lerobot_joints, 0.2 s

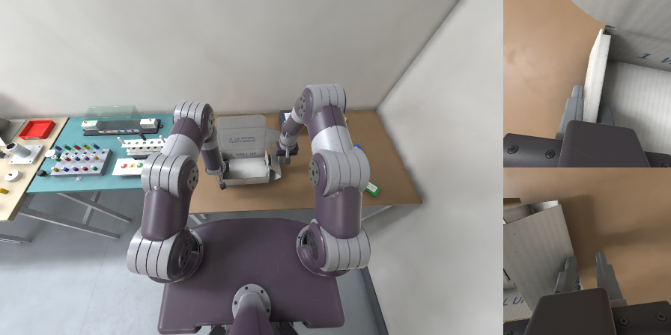R joints -3 51 17 89 -1 23 1, 478 -170 83, -1 0 -100, 4 -100 0, 24. L joints -11 60 18 105 12 -33 2, 482 134 25, 49 2 -87, 5 -100 0, 14. Torso joints 771. Base. Camera 7 -3 850, 49 -2 -87, -3 -100 0
{"right_j1.pos": -2.7, "right_j2.pos": 50.6, "right_j3.pos": 17.3, "right_j4.pos": 89.3, "right_j5.pos": -0.6, "right_j6.pos": 23.2, "right_j7.pos": 1.1, "right_grip.pos": 26, "left_j1.pos": -10.7, "left_j2.pos": 60.3, "left_j3.pos": 17.8, "left_j4.pos": 105.3, "left_j5.pos": 12.0, "left_j6.pos": -32.6, "left_j7.pos": 1.6, "left_grip.pos": 14, "t1.pos": 771.5, "forward.pos": 0.0, "left.pos": 0.0, "turn_left.pos": 0.0}

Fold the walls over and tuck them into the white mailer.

{"right_j1.pos": -6.7, "right_j2.pos": 49.2, "right_j3.pos": 16.8, "right_j4.pos": 89.7, "right_j5.pos": -0.4, "right_j6.pos": 24.7, "right_j7.pos": 5.0, "right_grip.pos": 30, "left_j1.pos": -10.9, "left_j2.pos": 61.5, "left_j3.pos": 18.4, "left_j4.pos": 104.6, "left_j5.pos": 11.9, "left_j6.pos": -34.7, "left_j7.pos": 2.0, "left_grip.pos": 10, "t1.pos": 770.6, "forward.pos": 0.1, "left.pos": -0.1, "turn_left.pos": 0.0}
